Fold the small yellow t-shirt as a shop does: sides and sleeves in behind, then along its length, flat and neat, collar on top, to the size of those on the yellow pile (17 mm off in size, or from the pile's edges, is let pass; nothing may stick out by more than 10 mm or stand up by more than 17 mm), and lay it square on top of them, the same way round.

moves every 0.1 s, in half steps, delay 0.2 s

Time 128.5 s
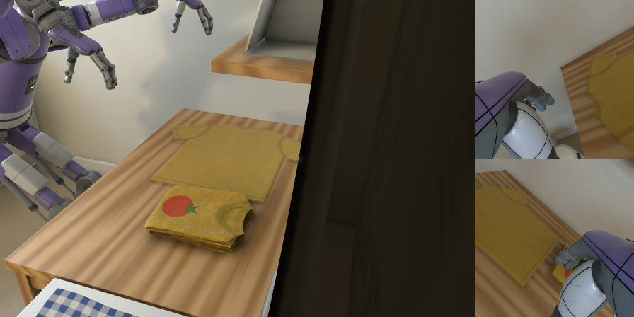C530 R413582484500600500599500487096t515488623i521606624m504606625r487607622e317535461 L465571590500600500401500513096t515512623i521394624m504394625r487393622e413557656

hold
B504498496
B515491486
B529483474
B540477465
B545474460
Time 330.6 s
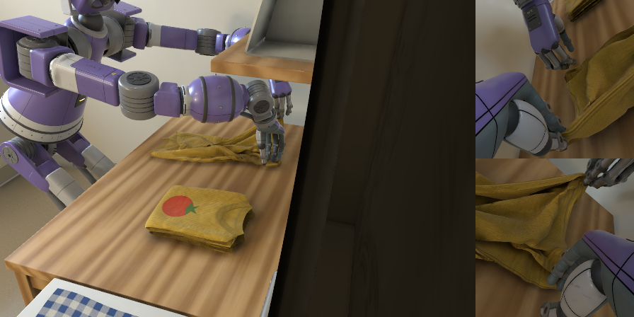C530 R528642497503598480544516588024t515528624i521566625m504566626r487567621e447586471 L540627546518598503488499599000t515463626i521448626m508450625r487453622e477587617

R506512511493498504500
R506508513
R507502515
R507502517
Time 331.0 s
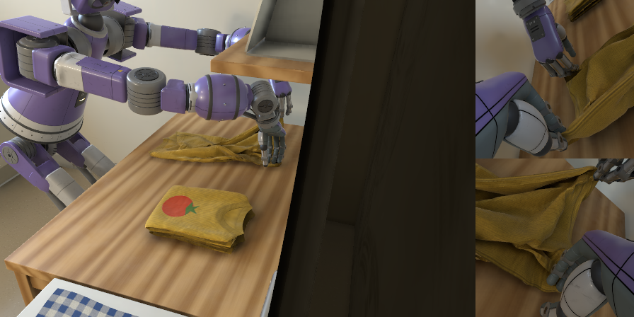C530 R529645500501597476542521588024t515528624i521566625m504566626r487567621e449586478 L540627546518598503488500599000t515463626i521448626m508450625r487453622e477587617

R509500516
R509502514501500497500
R506502511503500497500
R501502504506500498500
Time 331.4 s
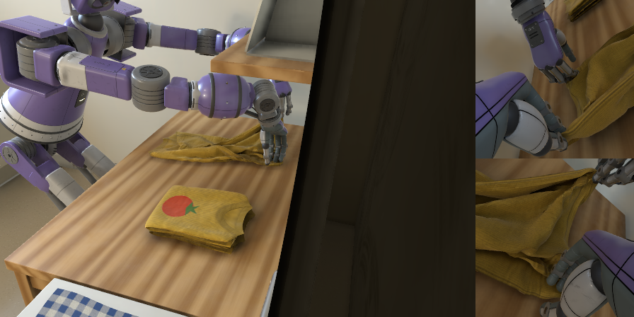C530 R531645503502597476543521588024t515528624i521566625m504566626r487567621e450586483 L540627546518598503488500599000t515463626i521448626m508450625r487453622e477587617

R500504500510500497500
R500506500513500496500
R499506498515500493500
R499506498515500493500
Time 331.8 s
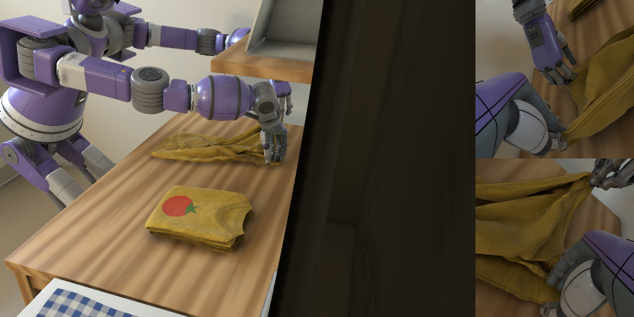C530 R531646504504598483543514589024t515528624i521566625m504566626r487567621e449588480 L540627546518598503488500599000t515463626i521448626m508450625r487453622e477587617

R499508496515502495500
R499506498513500496500
R499504498510500497500
hold
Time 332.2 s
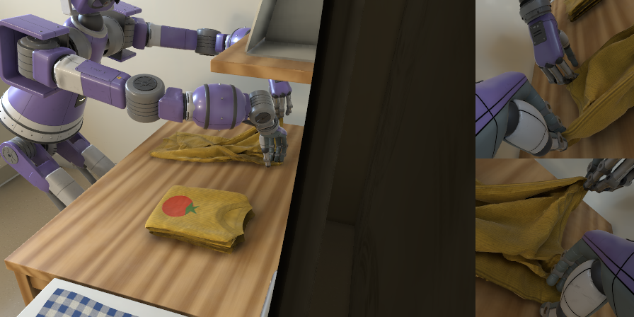C530 R531647504508599494544502590023t515528624i521565625m504566626r487567621e447591476 L540627546518598503488500599000t515463626i521448626m508450625r487453622e477587617

Ri500501500
R500502500500500500500
Rm500500499
Rt500503500i500498500m500497499r500498500
R500502500504500499500t500505500i500496500m500495500r500496500
R500502500507500496500m500496500
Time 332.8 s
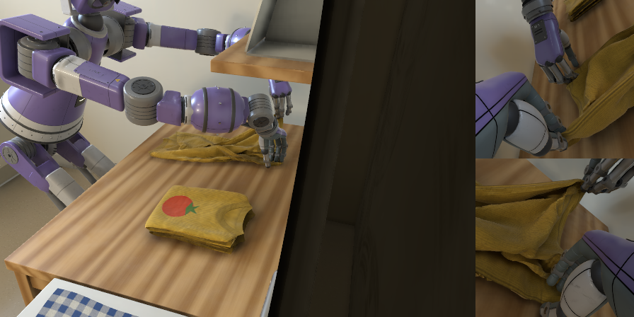C530 R531647504509600496544500590022t515528624i521565625m504565625r487566621e447592475 L540627546518598503488500599000t515463626i521448626m508450625r487453622e477587617

R500502500505500496500t500504500i500496500m500496500r500496500
R501502504t500504500i500496500m500495500r500496500
R502502506t500504500i500496500r500496500 L500500500
R504502505t500504500i500496500m500496500r500496500
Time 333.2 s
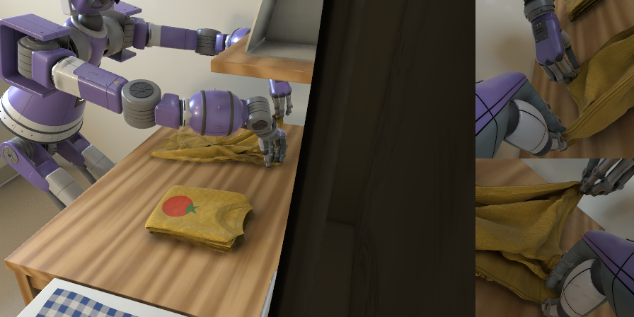C530 R531647504511599499544496590012t515533624i521560625m504560625r487561621e446593474 L540627546518598503488500599000t515463626i521448626m508450625r487453622e477587617

R504502505t500505500i500496500m500495500r500496500
R502502506t500505500i500496500r500496500
R501502504t500505500i500496500m500496500r500496500
R503502503t500505500i500496500m500495500r500496500
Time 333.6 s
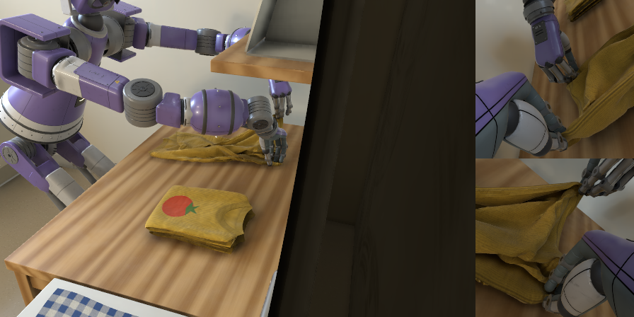C530 R532647505511599499544496590002t515538625i521555625m504554625r487557621e447593475 L540627546518598503488500599000t515463626i521448626m508450625r487453622e477587617

Rt500506500i500496500m500495500r500495500
R500502500t500507499i500495499m500495500r500495500
Ri500495499m500495499r500495500
Rt501512496i499495498m500496498r501496500
